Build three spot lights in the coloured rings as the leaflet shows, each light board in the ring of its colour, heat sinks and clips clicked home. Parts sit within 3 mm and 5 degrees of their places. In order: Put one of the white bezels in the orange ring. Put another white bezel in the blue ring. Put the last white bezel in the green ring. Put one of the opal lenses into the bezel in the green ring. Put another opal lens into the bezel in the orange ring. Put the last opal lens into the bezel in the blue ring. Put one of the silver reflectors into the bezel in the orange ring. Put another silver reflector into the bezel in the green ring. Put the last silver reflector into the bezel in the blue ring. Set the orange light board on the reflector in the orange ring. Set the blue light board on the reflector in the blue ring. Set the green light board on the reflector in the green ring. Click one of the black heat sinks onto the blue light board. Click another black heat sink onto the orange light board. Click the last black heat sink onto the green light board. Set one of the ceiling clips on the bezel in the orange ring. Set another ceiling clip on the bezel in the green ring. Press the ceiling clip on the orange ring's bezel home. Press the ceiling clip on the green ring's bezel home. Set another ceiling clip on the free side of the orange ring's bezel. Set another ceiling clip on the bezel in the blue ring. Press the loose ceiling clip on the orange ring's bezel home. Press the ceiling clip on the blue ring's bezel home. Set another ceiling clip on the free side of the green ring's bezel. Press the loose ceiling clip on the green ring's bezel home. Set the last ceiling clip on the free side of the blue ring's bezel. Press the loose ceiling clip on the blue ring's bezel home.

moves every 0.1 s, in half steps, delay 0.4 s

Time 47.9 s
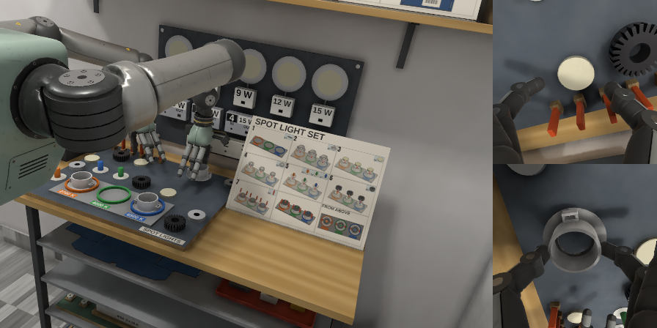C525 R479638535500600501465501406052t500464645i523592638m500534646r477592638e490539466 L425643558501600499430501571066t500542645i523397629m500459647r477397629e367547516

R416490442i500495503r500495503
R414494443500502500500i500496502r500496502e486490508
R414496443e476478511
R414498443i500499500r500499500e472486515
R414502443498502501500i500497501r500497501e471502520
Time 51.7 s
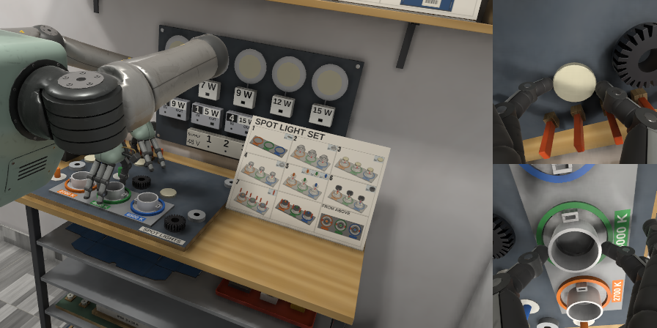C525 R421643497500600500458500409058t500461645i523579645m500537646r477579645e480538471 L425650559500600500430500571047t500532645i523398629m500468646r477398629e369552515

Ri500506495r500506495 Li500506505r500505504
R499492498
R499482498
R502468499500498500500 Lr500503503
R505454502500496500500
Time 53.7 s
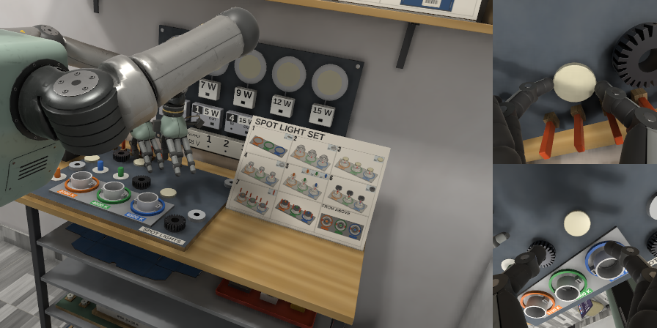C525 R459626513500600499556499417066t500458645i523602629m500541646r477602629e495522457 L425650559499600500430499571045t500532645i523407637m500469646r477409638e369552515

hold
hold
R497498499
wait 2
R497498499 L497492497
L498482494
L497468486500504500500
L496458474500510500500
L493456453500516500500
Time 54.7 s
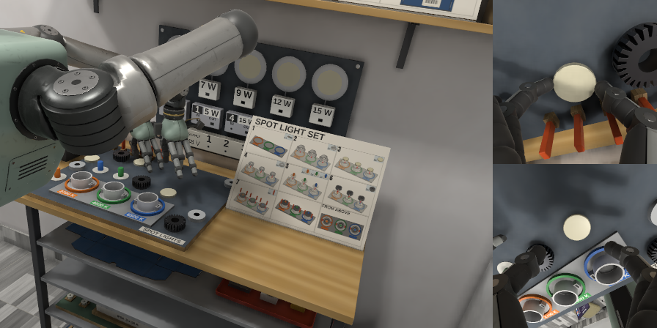C525 R459627513501600499557499418066t500458645i523602629m500541646r477602629e495523458 L425650559499600500430499571045t500532645i523407637m500469646r477409638e369552515

L492460434500522500500
L492466417499528498500
L492470405499532498500e464466507
L491472403500534500500e477460500
L492478400498536501500e485456495
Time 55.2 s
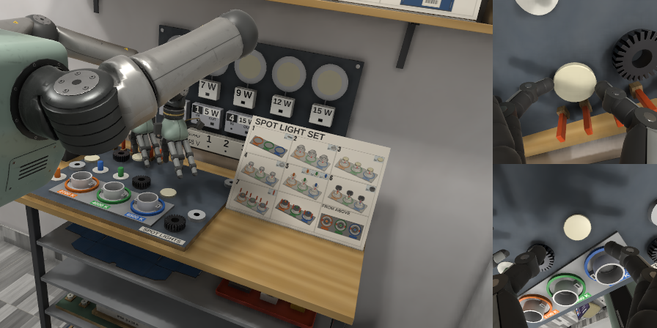C525 R459627513501600499557499418066t500458645i523602629m500541646r477602629e495523458 L424643555499600500434499575045t500532645i523407637m500469646r477409638e363545517

L491484398498536501500e493466494
L491488398498536501500
L492494400498536501500
L492498400498534501500
L492504413498530501500
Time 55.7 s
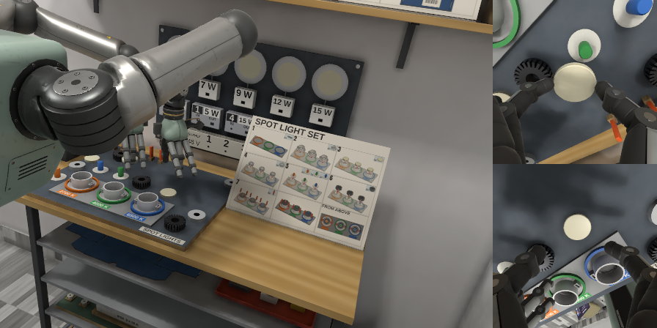C525 R459627513501600499557499418066t500458645i523602629m500541646r477602629e495523458 L422634531500600501458499591045t500532645i523407637m500469646r477409638e354534519

L494512427497526499500
L495520453499516498500
L495522476500508500500
hold
L499504498
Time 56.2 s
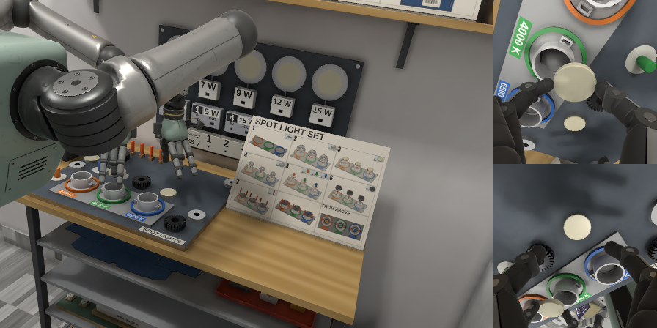C525 R459627513501600499557499418066t500458645i523602629m500541646r477602629e495523458 L420633502500600500493500600045t500532645i523407637m500469646r477409638e355531518

hold
hold
hold
hold
hold
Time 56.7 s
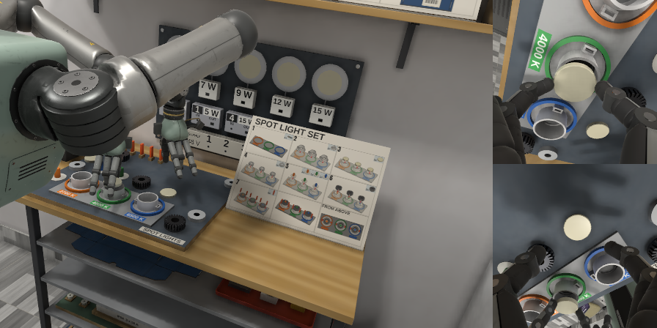C525 R459627513501600499557499418066t500458645i523602629m500541646r477602629e495523458 L420637496500600499501501600045t500532645i523407637m500469646r477409638e357533518

L500498500
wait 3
R495514493t500503500m500496500 L498504501e502498499
R494530490t500502500m500497500 L499508503
R493546488t500504500i500497503m500494500r500497503 L499508503
R494554490t500502500i500500499m500498500r500500499 L498508501
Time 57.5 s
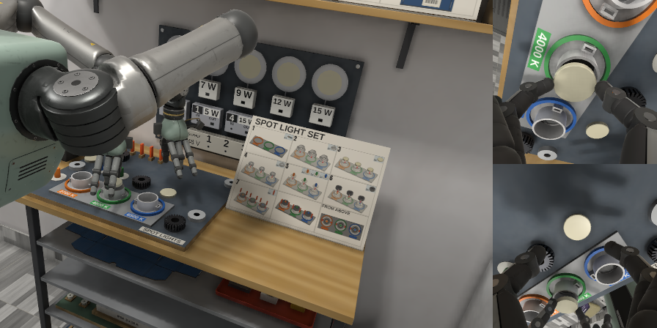C525 R459627513501600499557499418066t500458645i523602629m500541646r477602629e495523458 L420637496500600499501501600045t500532645i523407637m500469646r477409638e357533518

R497548493t500502500i500500499m500497500r500500499 L498508501
R497532497t500504500i500499501m500495500r500499501 L499506498
R497514497t500501500i500503497m500499500r500503498
Rt500501500i500503497m500501500r500503497
R499498498i500504496r500503497
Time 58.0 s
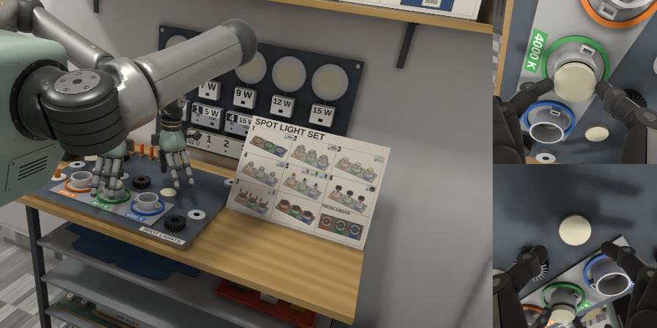C525 R458637511501600499557499418058t500460645i523601630m500536646r477601630e495529460 L420639496500600499501501600045t500532645i523407637m500469646r477409638e357534518

Rr500503497
Ri500504496
hold
R497504499 Lt500498500m500502500
R498516501 Lt500501500m500501500
R500526500503500501500 L497496499m500499500
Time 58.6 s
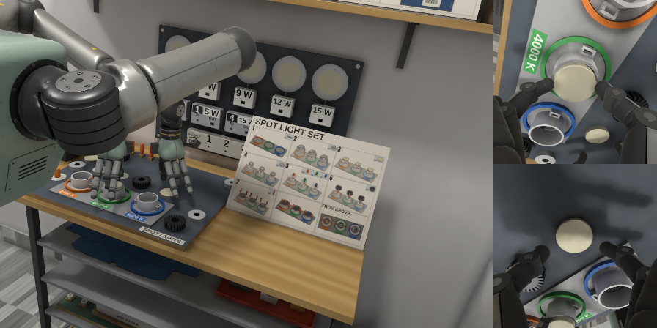C525 R458642511501600499557499418056t500462645i523599632m500536646r477599632e495532461 L420640496500600499501501600045t500532645i523407637m500469646r477409638e357535518

R500528500 Lt500501500
R499522498500500500500 Lt500502500i500499500m500498500r500499500
R497514499 Lt500505500i500495496m500495500r500494496
R497508499e490502508 L499494498t500506500i500494495r500493495
L499486498i500496497r500492494
L492478507500504500500i500496497r500494495
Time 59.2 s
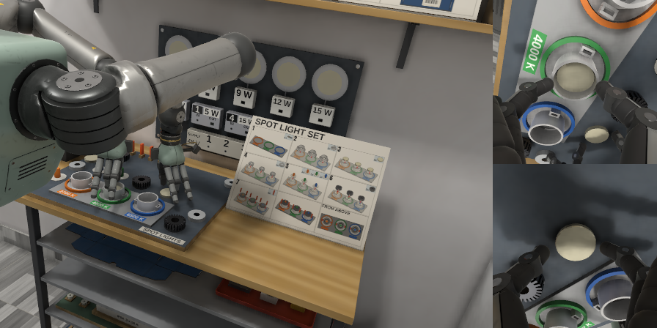C525 R458647511500600500557500418056t500462645i523599633m500536646r477600632e495535461 L420640496500600499501501600047t500533645i523407637m500468646r477409638e357534518

L483472522500510500500t500501500i500496497r500495496
L473474540500518500500i500496496
L461480560500526500500i500496496
R499500498 L451486572500532500500
L446490583500536500500
